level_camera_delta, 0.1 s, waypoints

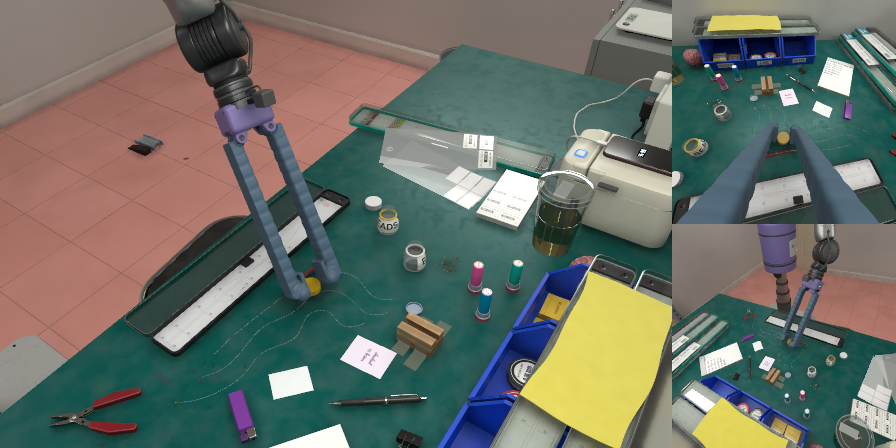R -62 722 697, 34 83 -45, -80 0 -60, 31. Camera 767, -2 65 76, 100 3 0

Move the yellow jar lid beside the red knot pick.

R497507494499499500495
